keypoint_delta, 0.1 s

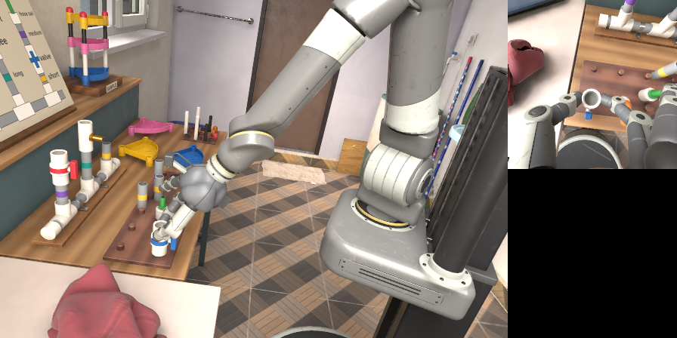R -126 466 658, -57 82 0, -6 -4 100, 26, tips 0 -28 175, 30 119 162, 0 21 177, -30 119 162. Base. Camera 544, 7 42 91, 99 -15 0

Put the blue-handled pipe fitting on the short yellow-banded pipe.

R498472503499500515501501485t500527488i500492506m500462480r500492506 B500500500
